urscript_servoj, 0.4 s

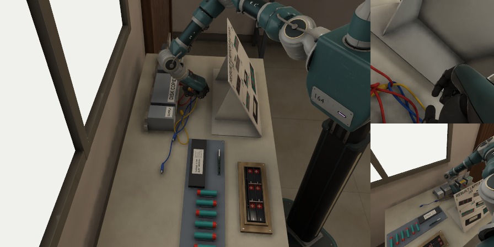R joints 53 96 -99 91 -71 80 18, 170 -511 44, -1 0 -100, -85 52 1, 7, tips 17 31 106, 18 63 108, 6 44 74, -10 40 66, -21 39 59. Torso joints 742. Base. Camera 826 385 1012, -39 -58 -71, -83 55 1
servoj([0.9260, 1.6678, -1.7237, 1.5936, -1.2464, 1.3920, 0.3174])
rq_move(236)
set_thumb([0.017, 0.031, 0.106])
set_index([0.018, 0.063, 0.108])
set_middle([0.006, 0.044, 0.074])
set_ring([-0.010, 0.040, 0.066])
set_little([-0.021, 0.039, 0.059])
set_torso([0.742])
set_base([0.000, 0.000, 0.0000])

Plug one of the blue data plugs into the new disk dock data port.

servoj([0.9216, 1.6622, -1.7299, 1.5844, -1.2286, 1.3754, 0.3159])
set_thumb([0.018, 0.031, 0.107])
set_middle([0.006, 0.044, 0.075])
set_base([0.000, 0.000, 0.0004])
